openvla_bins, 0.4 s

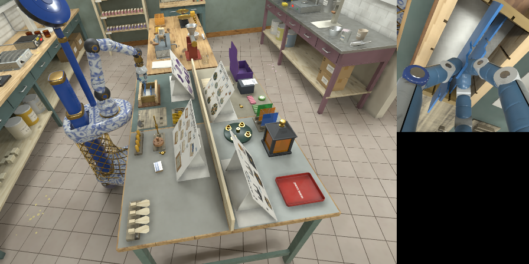R -442 -412 1847, 6 71 70, 99 -14 6, 0, tips 0 -9 147, 6 4 146, -6 4 146. Base. Camera 1095, -6 -72 -70

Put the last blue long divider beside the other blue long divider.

128 130 130 128 126 132 2 128 128 128 128 128 128 128 128 128 128 128 128
